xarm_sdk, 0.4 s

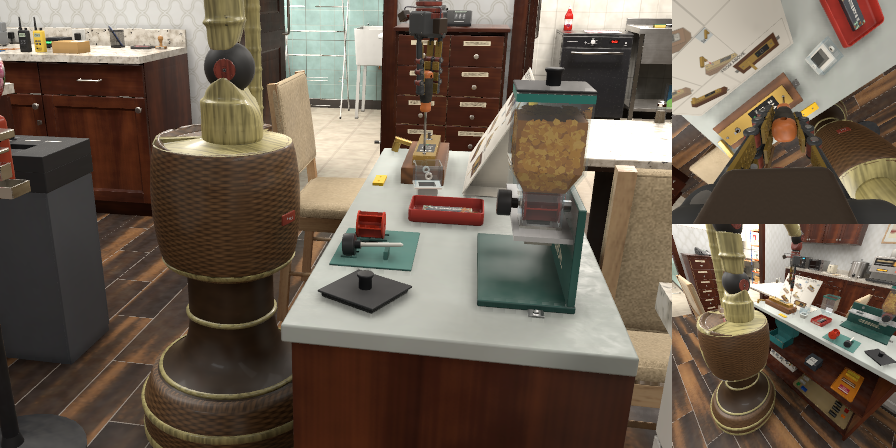R 484 209 1007, 1 0 -100, -29 -96 0, 31. Base. Camera 1109 -1416 1241, -45 83 -33, 88 48 0
arm.set_servo_cartesian([483.6, 208.9, 1006.9, -179.9, -0.4, -17.1])
arm.set_gripper_position(198)
base.move(0.0, 0.0, 0.0)

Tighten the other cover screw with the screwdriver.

arm.set_servo_cartesian([486.0, 207.3, 1006.9, -180.3, -0.2, 36.3])
arm.set_gripper_position(0)
